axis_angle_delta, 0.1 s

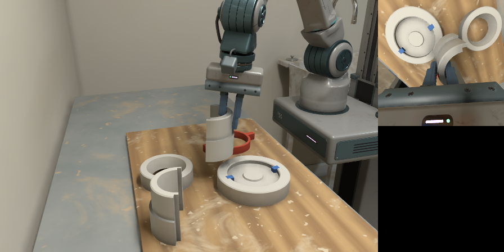R 481 285 140, 9 -5 -99, 90 -42 10, 17. Base. Camera 704 919 416, -19 -90 -39, -97 22 -3

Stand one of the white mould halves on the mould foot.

position: -4.3 3.9 0.1; rotation: 0.01 0.04 1.00 15.5; gripper: 0.0
base: 0.0 0.0 0.0
